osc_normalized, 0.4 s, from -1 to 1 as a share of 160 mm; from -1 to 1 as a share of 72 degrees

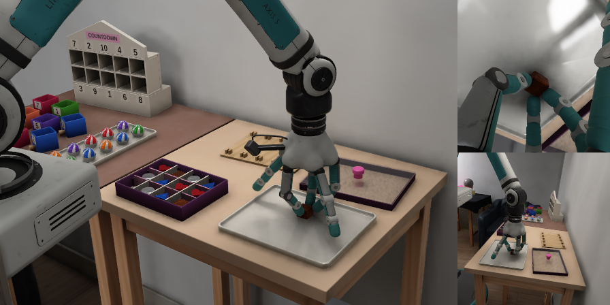R 487 -306 29, 0 0 -100, 89 -46 0, 20, tips 0 -18 147, 105 -34 136, 11 16 148, -10 13 146, -107 -35 134. Camera -480 -670 613, 80 43 -42, 46 -89 -4

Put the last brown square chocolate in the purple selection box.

[-0.004, 0.020, 0.112, 0.000, 0.000, 0.000, 0.94, 0.000, 0.000, 0.000, -0.006, -0.001, -0.001, 0.000, 0.000, 0.000, 0.000, 0.000, 0.000, 0.015, 0.004, 0.010]
